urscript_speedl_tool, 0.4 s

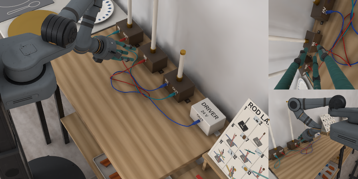R -6 1391 1392, 67 62 41, 19 40 -90, 41. Base. Camera 1523, 1 76 65, 100 -1 0

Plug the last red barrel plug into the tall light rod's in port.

speedl(in_tool([0.023, -0.015, -0.061, 0.00, -0.01, 0.00]), a=5)
rq_move(60)
set_base([0.000, 0.000, 0.000])
